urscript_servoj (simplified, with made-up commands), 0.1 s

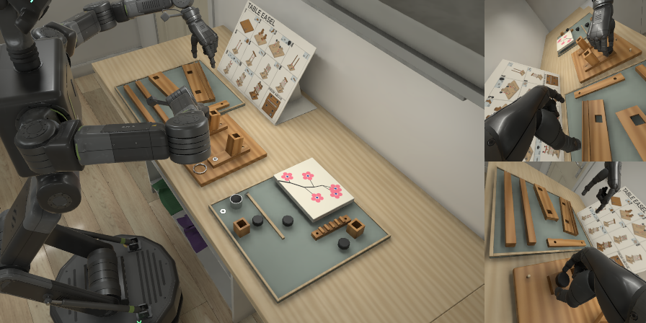R joints 96 19 -111 108 62 -39 42, 399 71 926, 1 0 -100, 47 88 0, 21, tips 15 22 124, 17 71 125, 7 45 70, -10 41 62, -22 41 56. L joints 68 62 -56 83 103 -74 -45, 504 343 1013, 0 0 -100, -50 87 0, 56, tips 15 2 124, 15 -95 125, 6 -44 74, -10 -40 66, -22 -39 60. Torso joints 328. Base. Camera 237 -1059 1887, 20 68 -70, 96 -28 0
right: servoj([1.6721, 0.3323, -1.9445, 1.8815, 1.0776, -0.6744, 0.7374])
right: rq_move(199)
right: set_thumb([0.015, 0.022, 0.124])
right: set_index([0.017, 0.071, 0.125])
right: set_middle([0.007, 0.045, 0.070])
right: set_ring([-0.010, 0.041, 0.062])
right: set_little([-0.022, 0.041, 0.056])
left: servoj([1.1802, 1.0866, -0.9728, 1.4533, 1.8008, -1.2996, -0.7778])
left: rq_move(105)
left: set_thumb([0.015, 0.002, 0.124])
left: set_index([0.015, -0.095, 0.125])
left: set_middle([0.006, -0.044, 0.074])
left: set_ring([-0.010, -0.040, 0.066])
left: set_little([-0.022, -0.039, 0.060])
set_torso([0.328])
set_base([0.000, 0.000, 0.0000])

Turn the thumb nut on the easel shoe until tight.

right: rq_move(221)
right: set_thumb([-0.002, 0.029, 0.124])
right: set_index([0.033, 0.064, 0.125])
left: rq_move(106)
left: set_thumb([0.016, 0.002, 0.124])
left: set_index([0.015, -0.096, 0.125])
left: set_middle([0.006, -0.044, 0.075])
left: set_ring([-0.010, -0.040, 0.067])
left: set_little([-0.020, -0.039, 0.060])
set_base([0.000, 0.000, -0.0005])
